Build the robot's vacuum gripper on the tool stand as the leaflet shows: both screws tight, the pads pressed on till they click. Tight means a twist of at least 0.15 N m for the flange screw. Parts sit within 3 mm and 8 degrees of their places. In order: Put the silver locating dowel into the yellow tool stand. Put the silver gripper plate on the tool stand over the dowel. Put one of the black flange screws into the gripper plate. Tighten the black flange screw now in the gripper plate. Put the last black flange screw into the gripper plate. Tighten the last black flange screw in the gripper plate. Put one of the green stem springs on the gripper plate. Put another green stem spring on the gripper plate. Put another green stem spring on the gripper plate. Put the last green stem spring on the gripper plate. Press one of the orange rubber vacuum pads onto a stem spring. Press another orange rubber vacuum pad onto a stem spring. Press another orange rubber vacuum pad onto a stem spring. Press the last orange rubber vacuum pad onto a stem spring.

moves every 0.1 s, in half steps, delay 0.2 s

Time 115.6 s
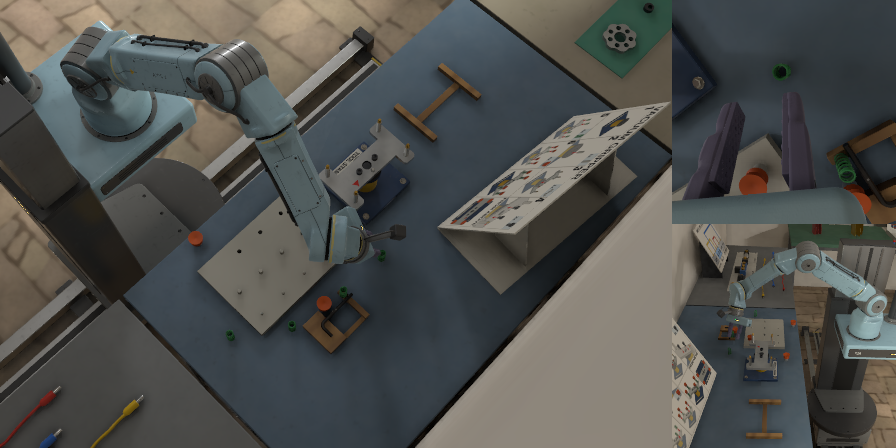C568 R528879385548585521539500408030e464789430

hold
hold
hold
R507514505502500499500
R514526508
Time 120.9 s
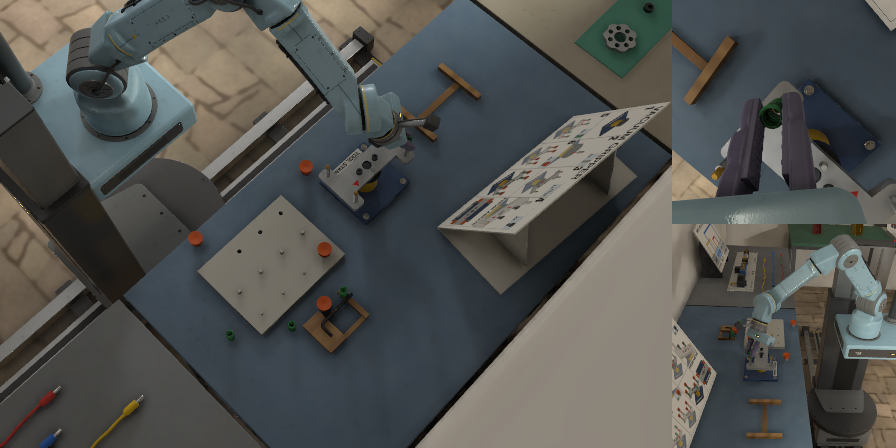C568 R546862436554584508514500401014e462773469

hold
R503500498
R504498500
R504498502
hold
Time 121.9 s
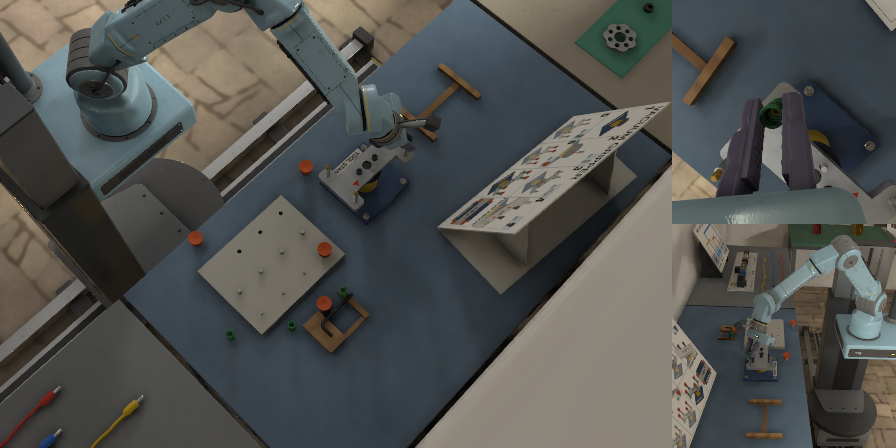C568 R546862436554584508514500401014e462773469

R500518500
R500536500
R500538500
R500530500
R500518500
hold
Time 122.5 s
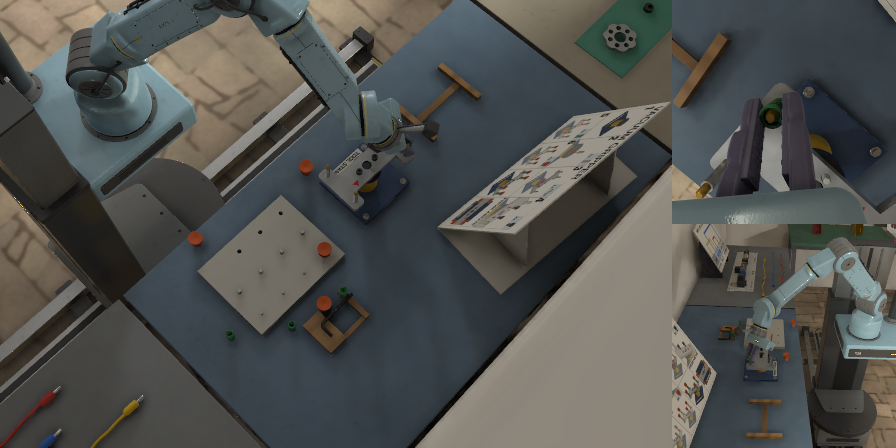C568 R546869436554584507514500401014e465776467

hold
hold
R500500500500500500512
hold
hold
hold
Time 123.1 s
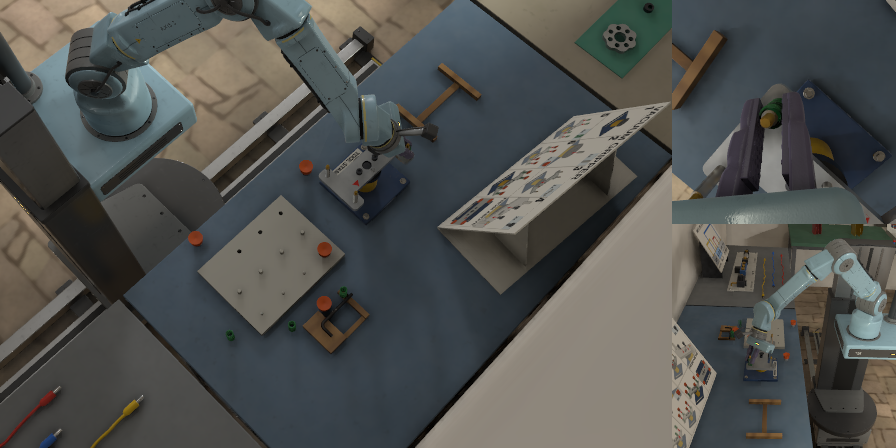C568 R546870436554584508514500401014e465777467

R495492499
R484476496
R469462481500502500500
R452456456500506500500
R440462431500510500500
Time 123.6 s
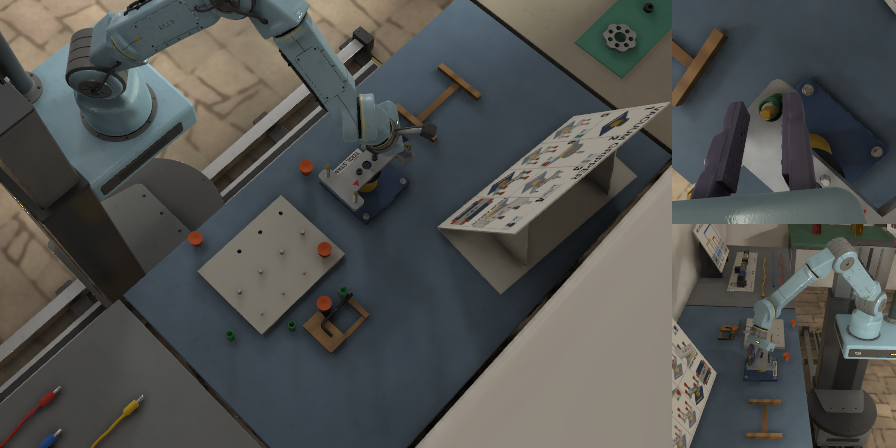C568 R545868436554584508514500401026e464775467

R433472414500514500500
R431484408500514500500
R430490402500514500500
R429494400500516500503
R430496402500516500503e474492450
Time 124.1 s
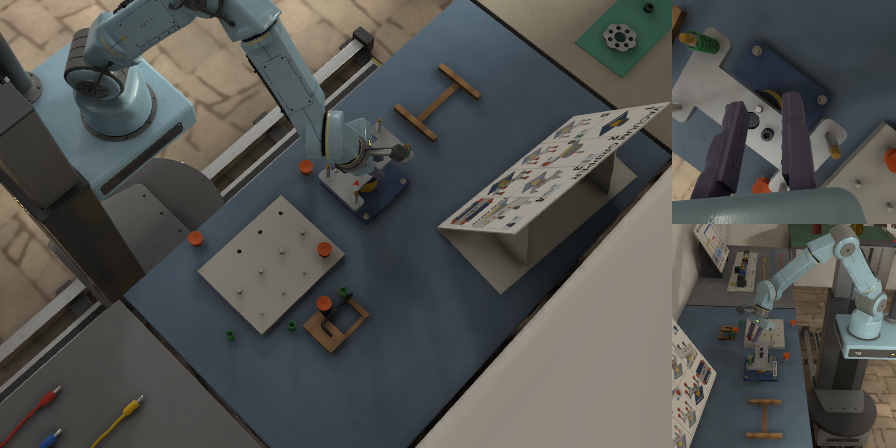C568 R526859414555584501503500400026e452766458

R429498404500514500500
R428502403500514500500
R428506403501514502500
R430512402501514502500
R431518403500516500500
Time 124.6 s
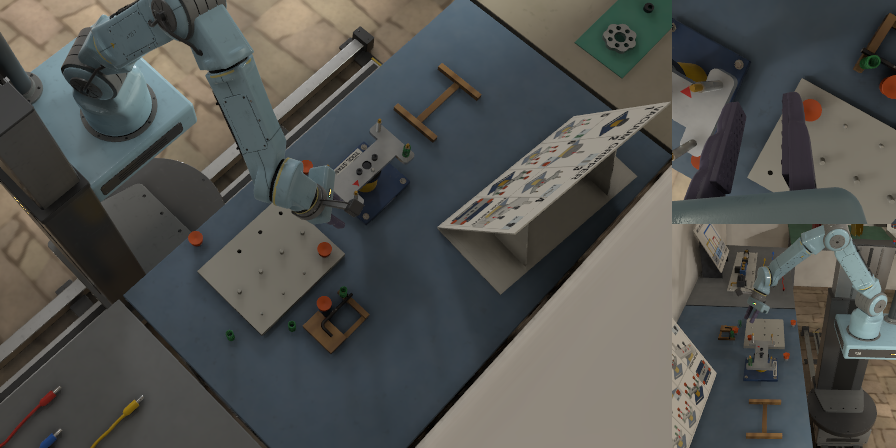C568 R509858390555584494490500401029e447765447

R430528406500516500500
R436546412498516501500
R443564420498516501500
R454572432499514498500
R466574444499510498500
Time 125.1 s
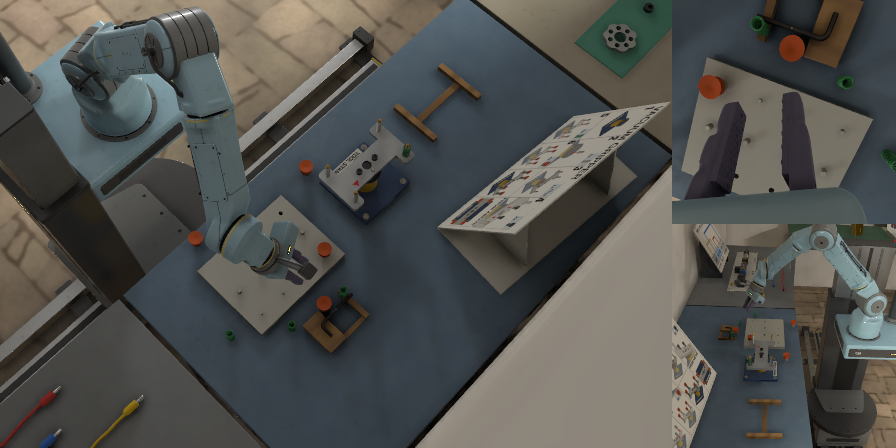C568 R490865364552584487475500403029e446771431

R480564461500508500500
R497546479
R504526491e503518482
R502510496
hold
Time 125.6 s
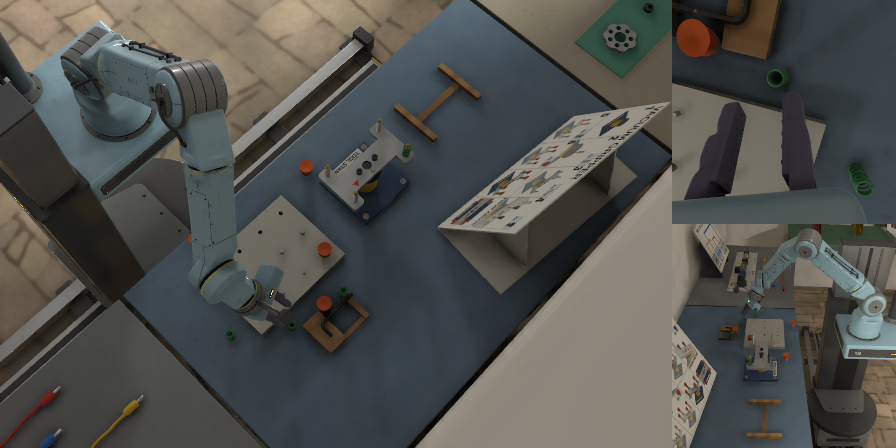C568 R482883350551584482467500406029e449783417

hold
hold
R506512499
R513524495
R517530493
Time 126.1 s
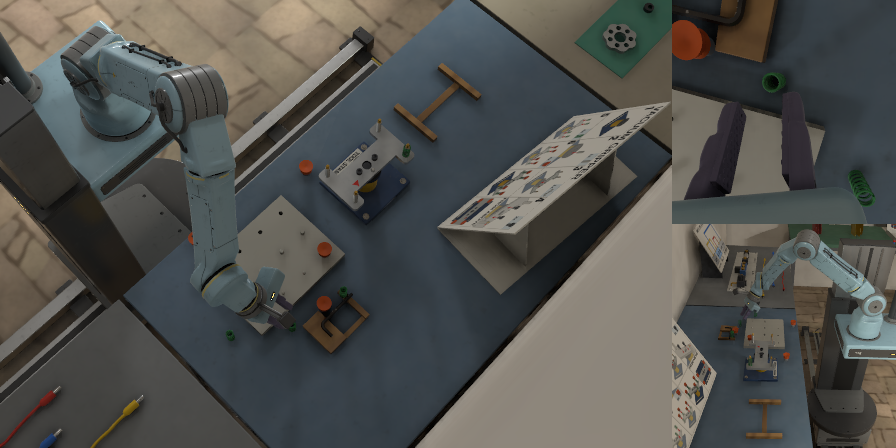C568 R483885350551584482467500406029e449784415

R515528494
R513522495
R510518497500500500471
R507510501
hold
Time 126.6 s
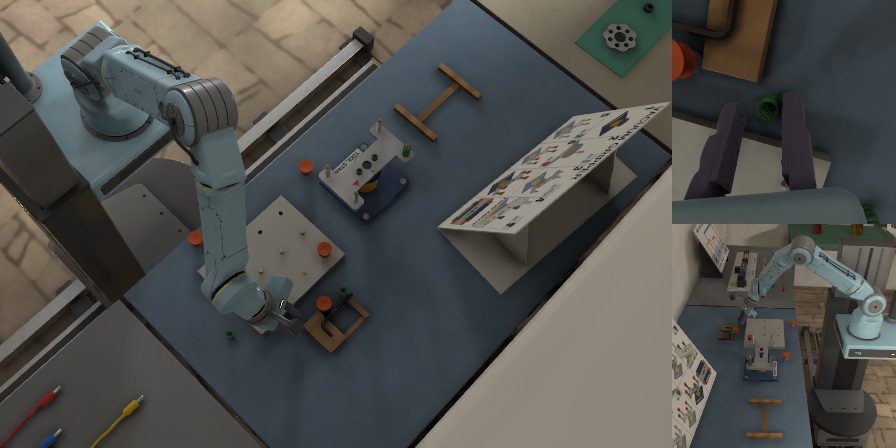C568 R487892348551584482467500406029e452789413

hold
hold
hold
hold
R503480505
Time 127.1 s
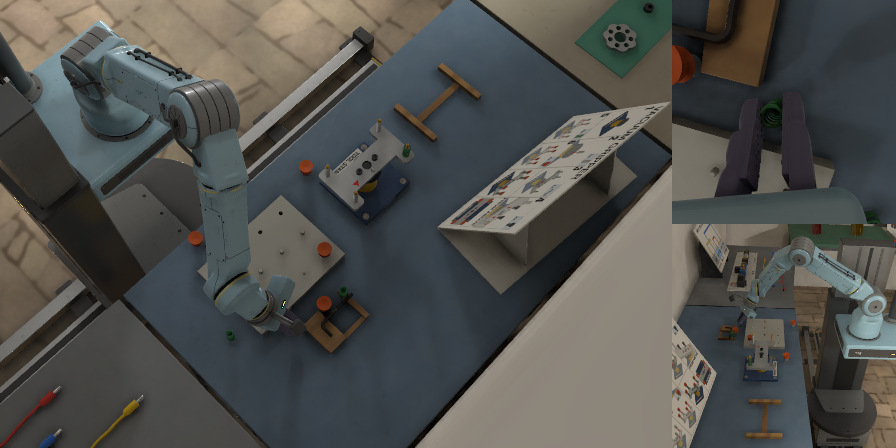C568 R487892348551584482467500406014e453790413

R506460515500498500500
R517448538500492500500
R531446563500486500500
R540442583500482500500
R544442593500480500500
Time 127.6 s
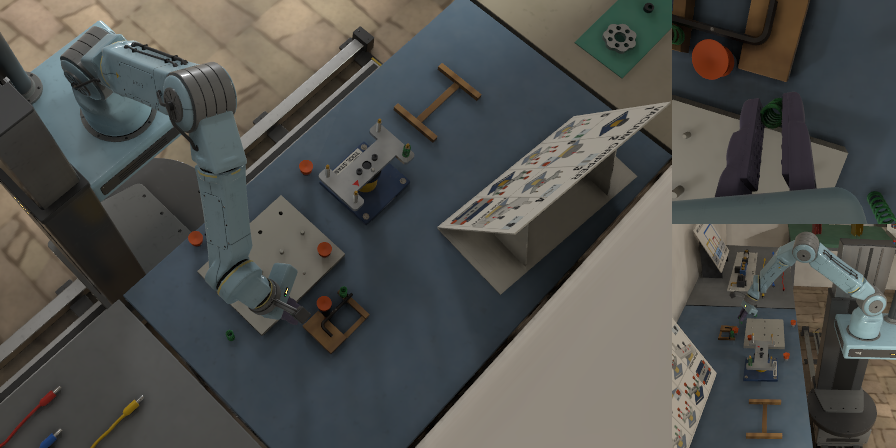C568 R490884354552584484471500404014e452785418

R545442594500478500500
R543444595501478502500
R543444595501478502500
R545442594500478500500
R545442594500480500500
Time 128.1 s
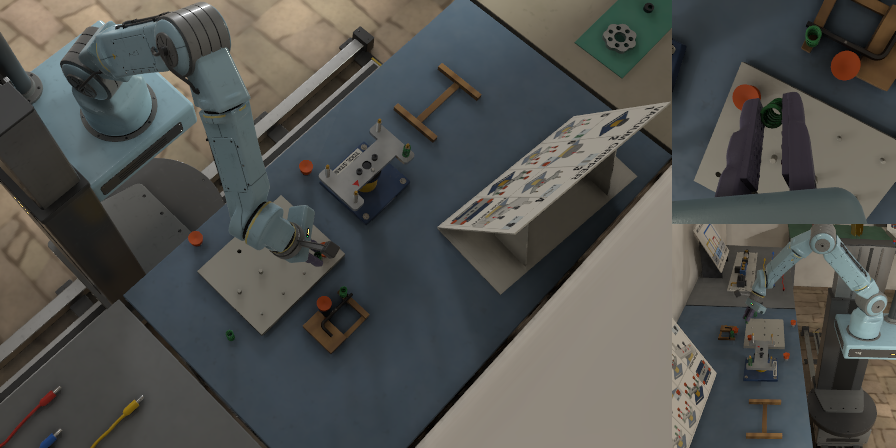C568 R502868380554584495490500400014e450771435

R544444593500480500500
R543456584500482500500
R540470570502484499500
R532496544
R519514517
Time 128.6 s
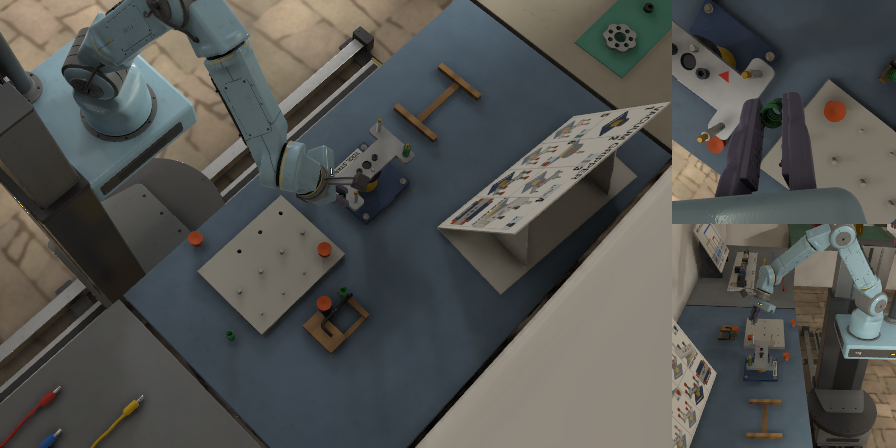C568 R513854404554584504508500400014e445762452

R509516504
R503506501500500500500
hold
R499500498
R500500500
R507506505
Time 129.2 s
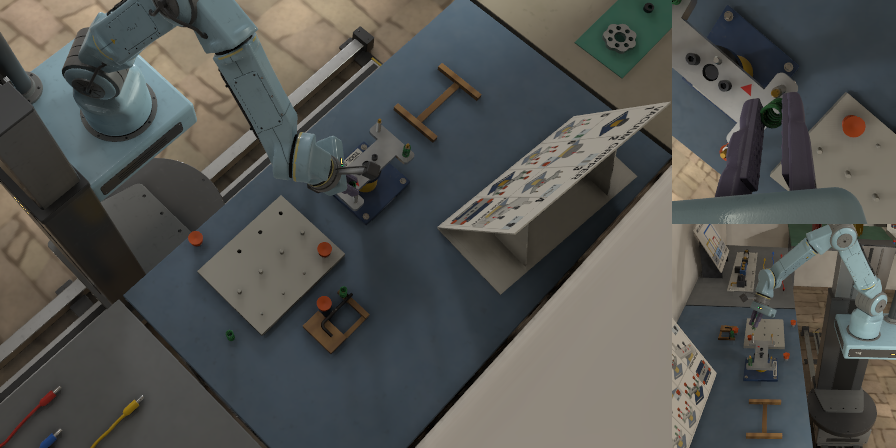C568 R517856408554584506511500401014e447763454

R516514507
R513522506
R506524503e507508489
R500522500
R499518498
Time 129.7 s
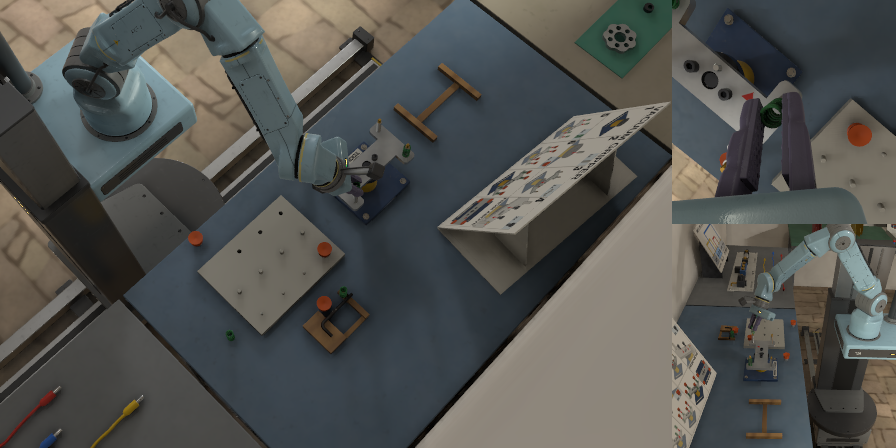C568 R519859410554584506511500401014e450764454

R500510500
hold
hold
R502506503
R502504503
hold
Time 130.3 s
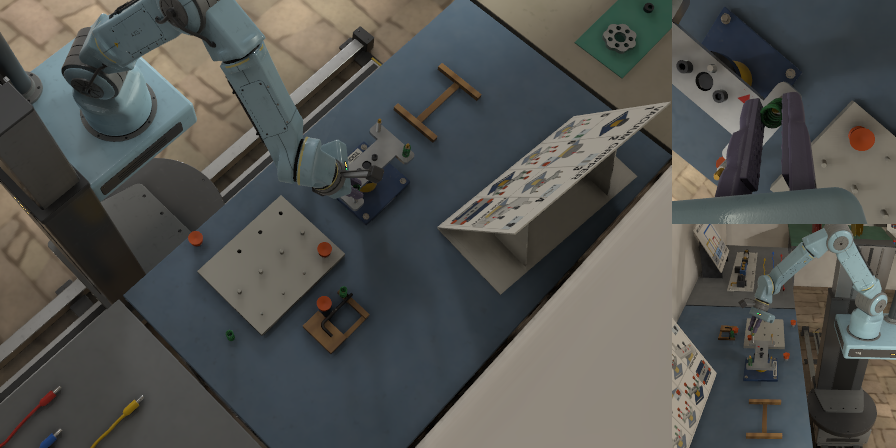C568 R519861409555584506511500401014e450765452

R500502504
R499502503
R498502501
R496500498
R498500497
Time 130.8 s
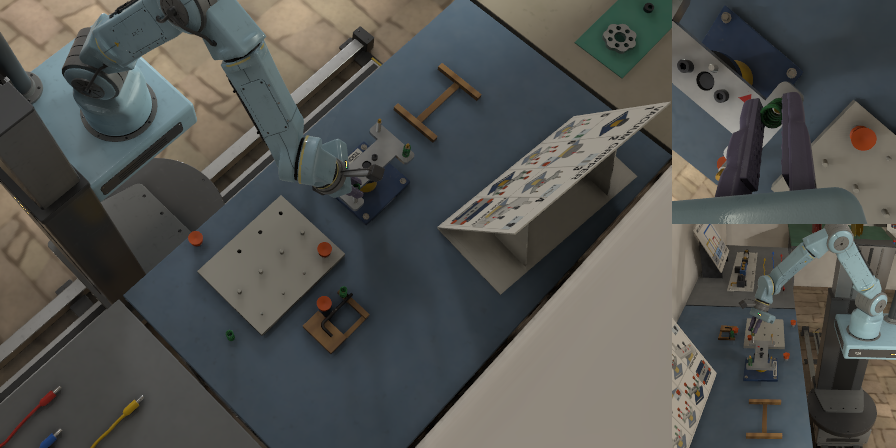C568 R519861410554584506511500401014e450765452

R500500496
R500500496
R502500496
hold
R503500498
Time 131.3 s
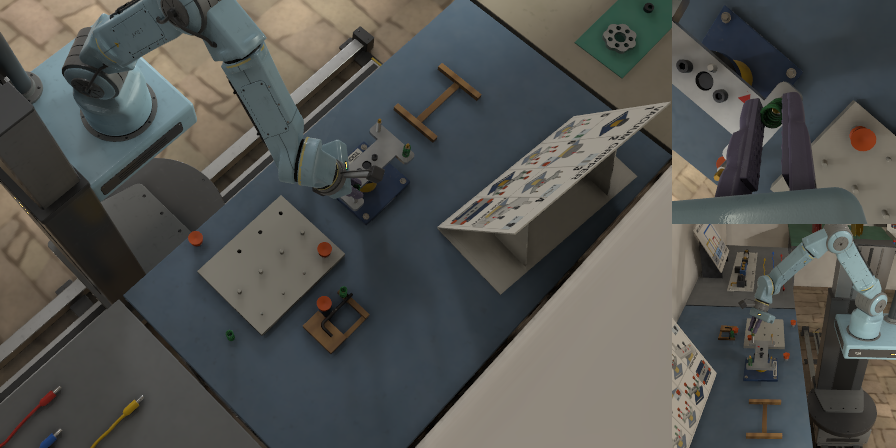C568 R520861410554584507511501401014e450765452

R504498500
R503498501
R501500502
R500502500
R499504498
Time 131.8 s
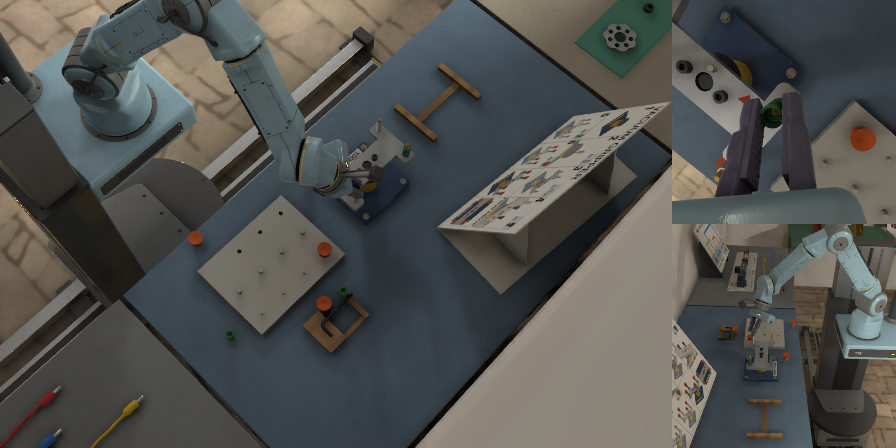C568 R520861410554584506511500401014e451765452

R497504499
hold
hold
hold
R500518500
R500534500
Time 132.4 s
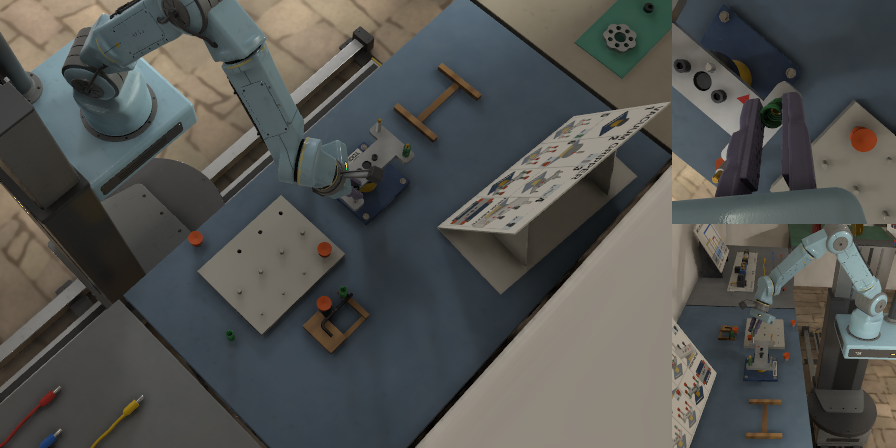C568 R519862410554584506511500401014e451765452

R499538498
R499532498
R500518500
hold
hold
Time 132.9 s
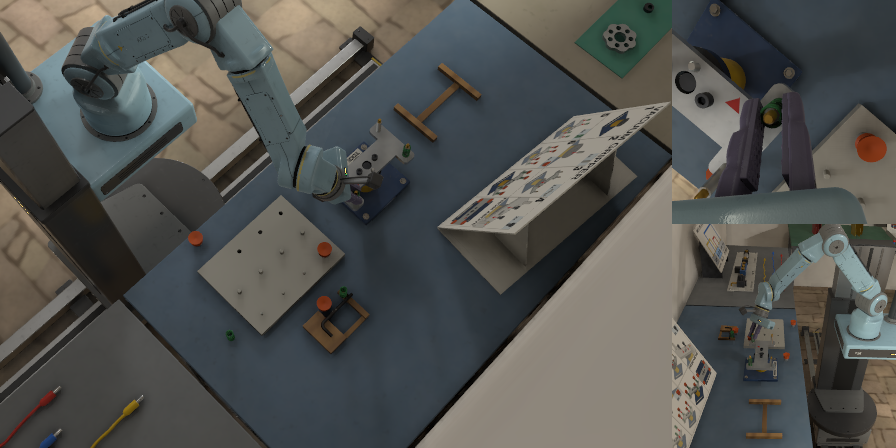C568 R520869410554584506511500401014e454769449

R499502498500500500512
hold
hold
hold
R496490500
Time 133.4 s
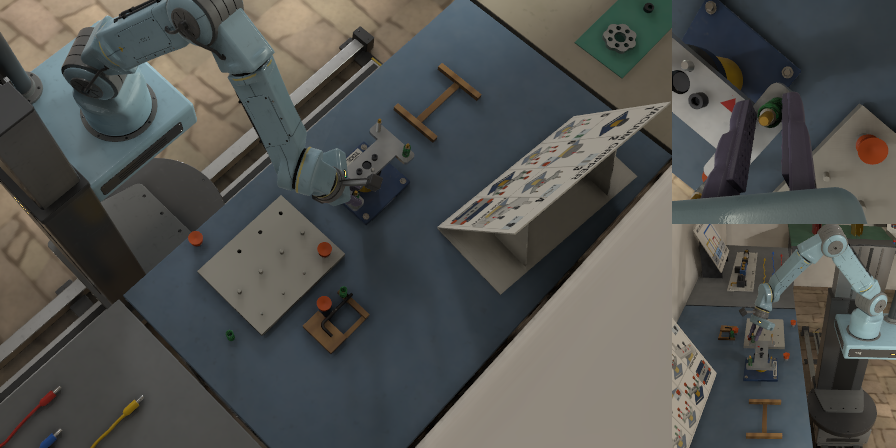C568 R519870409554584506511500401026e454769449

R485474497
R475472477500504500500
R468486444500508500500
R469506414500514500500
R472522399500518500500
